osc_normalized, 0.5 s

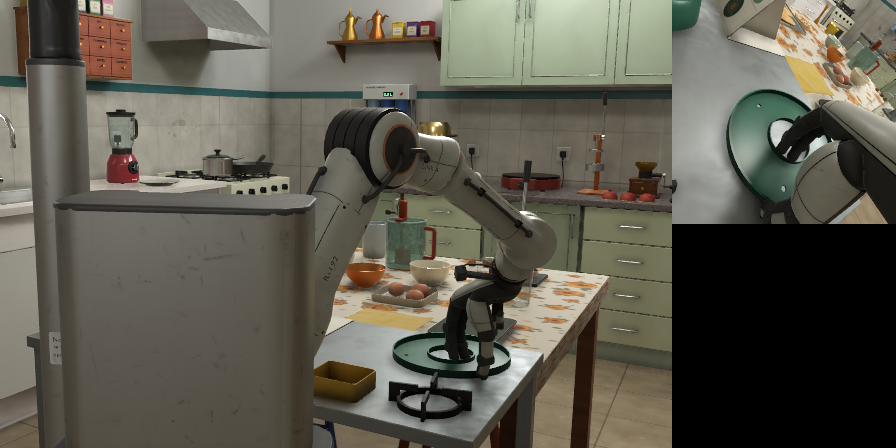R 604 -319 21, 0 0 -100, 93 37 0, 70, tips 22 21 176, 33 112 178, 9 113 178, -14 57 86, -30 57 77. Base. Camera -714 -161 483, 99 8 -15, 8 -100 1

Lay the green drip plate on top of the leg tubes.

[-0.105, -0.159, 0.004, 0.001, 0.004, 0.144, 0.20, 0.000, 0.000, 0.000, 0.000, 0.000, 0.000, 0.000, 0.000, 0.000, 0.001, 0.003, -0.024, -0.003, 0.006, -0.019, 0.000, 0.000, 0.000]
